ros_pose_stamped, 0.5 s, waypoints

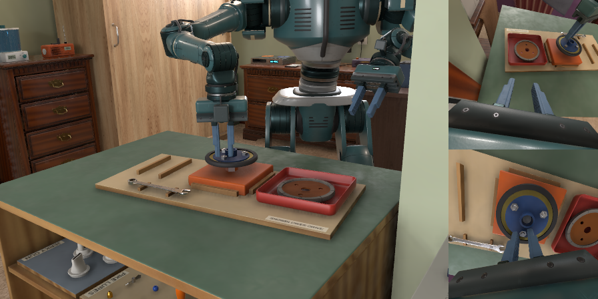R 558 -266 95, 0 1 -100, -5 100 1, 18. L 445 57 158, 55 -45 -70, -64 -77 -1, 36. Base. Camera 1516 -156 396, -95 -11 -30, -10 99 -4
right_pose: {position: {x: 0.5578, y: -0.2656, z: 0.0947}, orientation: {x: 0.025, y: -1.000, z: -0.003, w: 0.002}}
right_gripper: {position: 0.0182}
left_pose: {position: {x: 0.4446, y: 0.0573, z: 0.1580}, orientation: {x: 0.868, y: -0.312, z: 0.365, w: 0.128}}
left_gripper: {position: 0.0360}
base: {forward: 0.0000, left: 0.0000, turn_left: 0.000}

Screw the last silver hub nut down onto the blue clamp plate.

right_pose: {position: {x: 0.5579, y: -0.2658, z: 0.0876}, orientation: {x: 0.044, y: -0.999, z: -0.003, w: 0.002}}
right_gripper: {position: 0.0072}
left_pose: {position: {x: 0.4449, y: 0.0571, z: 0.1577}, orientation: {x: 0.869, y: -0.310, z: 0.363, w: 0.127}}
